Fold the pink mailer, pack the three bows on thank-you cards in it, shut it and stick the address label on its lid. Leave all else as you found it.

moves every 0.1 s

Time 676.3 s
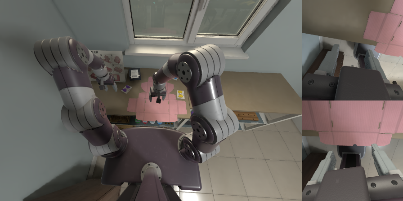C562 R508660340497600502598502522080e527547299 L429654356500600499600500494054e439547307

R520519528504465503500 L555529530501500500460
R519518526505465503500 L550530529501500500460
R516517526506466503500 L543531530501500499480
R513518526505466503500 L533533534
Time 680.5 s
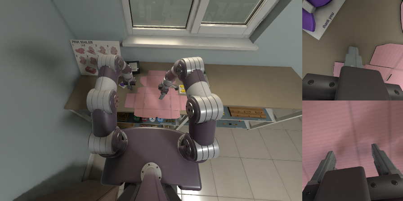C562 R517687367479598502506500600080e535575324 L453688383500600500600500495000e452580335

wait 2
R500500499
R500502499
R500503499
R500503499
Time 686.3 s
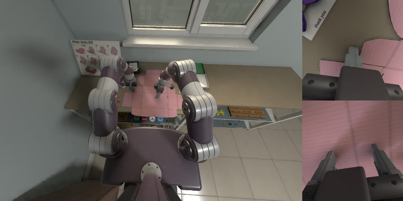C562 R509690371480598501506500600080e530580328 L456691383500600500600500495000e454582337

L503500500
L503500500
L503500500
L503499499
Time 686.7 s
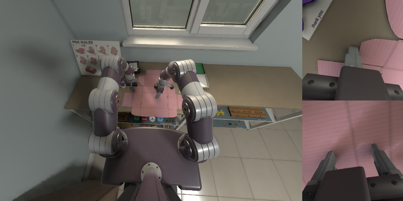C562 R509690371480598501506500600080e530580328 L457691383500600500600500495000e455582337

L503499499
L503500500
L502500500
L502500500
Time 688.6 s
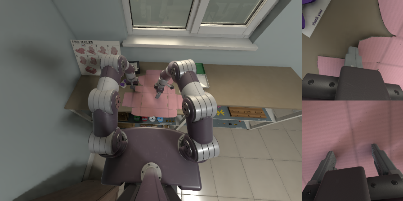C562 R510690371480598501506500600080e531580328 L459688383499600501600501494000e456579336

L501502499
L497512500
L497514500
L499509500
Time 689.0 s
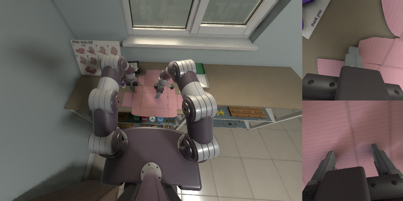C562 R509690371480598501506500600080e530580328 L458691383500600500600500494000e455581337

L501505499
L503501499
L504497499
L504493499499500498500
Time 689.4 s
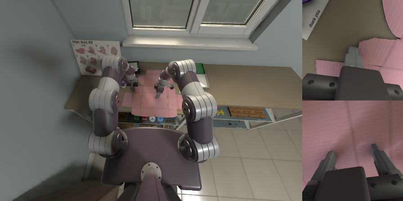C562 R510690371480598501506500600080e531580328 L458691383500600500600500494000e456582337

L505489499499500496500
L507486499500500494500
L509483499500501492500
L513482499499501491500
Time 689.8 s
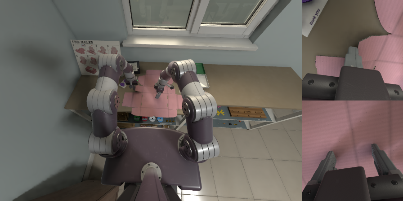C562 R510690371480598501506500600080e531580328 L460686383506600500600494494000e454578335

L518482498499500492500
L523483498499500493500
L530488498
L535494498
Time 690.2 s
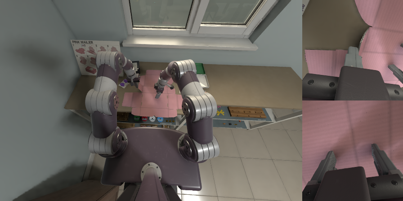C562 R510690372480598501506500600080e531580328 L467679382516599499598484494000e456574333

L538502498
R499513496 L538510498
L533519498
L525524498
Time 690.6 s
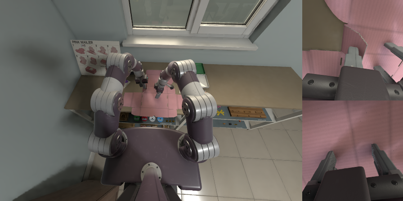C562 R509690371480598501506500600080e530580328 L484682381516599499598484494000e464577334

L516522499
L508518499
L503511500
L501506499
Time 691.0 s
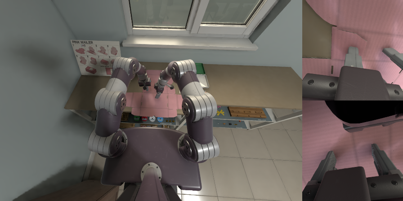C562 R509690371480598501506500600080e530581328 L489689381517599499598483494000e467583335

hold
L500504499
L499497499
L498485499
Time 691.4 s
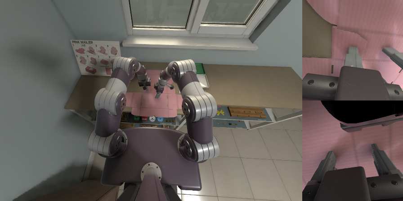C562 R509690371480598501506500600080e530580328 L488688381517599499598483494000e467582335

L495465500
L493452499500502500500
L490458488501512502500
L488473476502523503500
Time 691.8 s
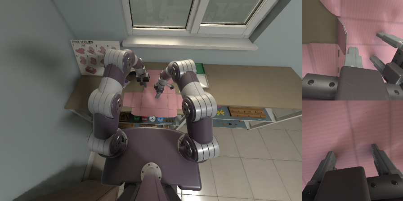C562 R509690372480598501506500600080e530580328 L485672377515599499597485481000e465570329

L488486467502530505500
L488495463503534506500
L489500462503535506500
L491501460502535506500
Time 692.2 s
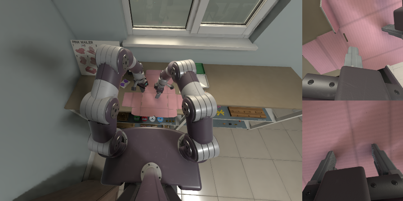C562 R509690372480598501506500600080e530581328 L480670362507600498577494437000e465560321

L493503456502536506500
L496505453502535505500
L503509450502533504500
L510513447501530502500
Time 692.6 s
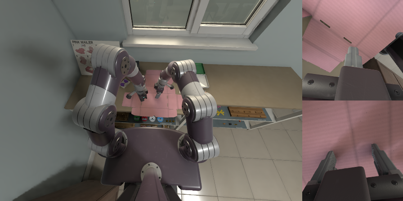C562 R509690372480598501506500600080e530581328 L480673341500600501536501407000e467554311

L515516447500526501500
L518518449499522501500
L519520452499520500500
L518522456499518500500
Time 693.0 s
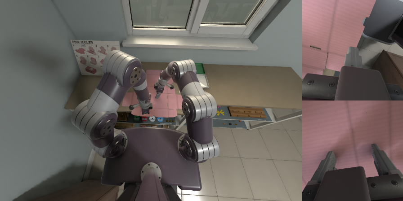C562 R509690372480598501506500600080e530581328 L487681319499600501504501400000e476555305

L515526471499513500500
L512529486499508499500
L506520496
Re499507502 L502507499500501499500e502507501
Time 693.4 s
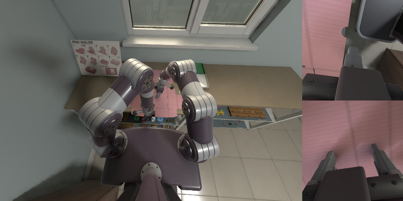C562 R509690372480598501506500600080e530580328 L491690314500600500494500400000e485563306

L500501500500500500500
hold
hold
hold
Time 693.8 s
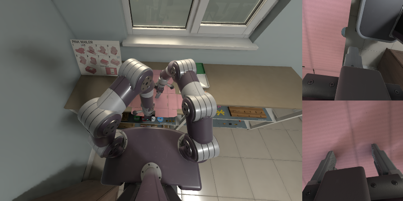C562 R509690372480598501506500600080e530580328 L491689314500600500493500400000e484563306

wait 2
L500500501
hold
L499500501
hold
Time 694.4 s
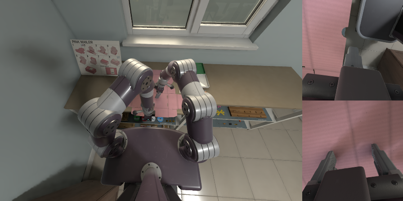C562 R509690372480598501506500600080e530580328 L491689314500600500494500400000e484563306

L500500501
L500501501
L500503501
L500505501
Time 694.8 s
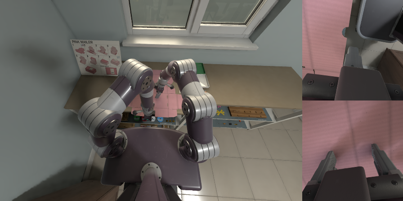C562 R509690372480598501506500600080e530580328 L491690314500600500494500400000e484564306

L500505501
L500505501
L500505501
L500504502
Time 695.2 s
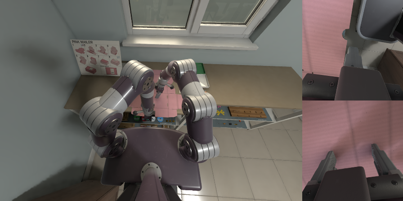C562 R509690372480598501506500600080e530580328 L491692314500600500494500400000e485566307

L500502502
L499501502
L499500503
L500500503
